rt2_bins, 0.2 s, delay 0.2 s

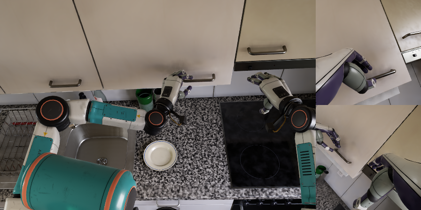R 440 -499 614, 54 19 -82, 77 28 57, 93, tips 15 -10 122, 21 103 119, 4 105 123, -13 105 119, -28 102 98. L 543 -279 574, 64 -57 -51, -62 1 -79, 23, tips 15 -28 122, 21 -66 122, 4 -67 122, -12 -68 120, -28 -69 108. Camera -185 -243 1362, 62 8 -78, 2 -100 -8

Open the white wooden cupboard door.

0 128 128 128 128 128 128 0 128 128 128 128 128 128 128 128 128 128 128 128 128 128 128 134 123 122 128 128 128 217 128 124 128 128 133 128 128 133 128 128 130 128 128 130 128
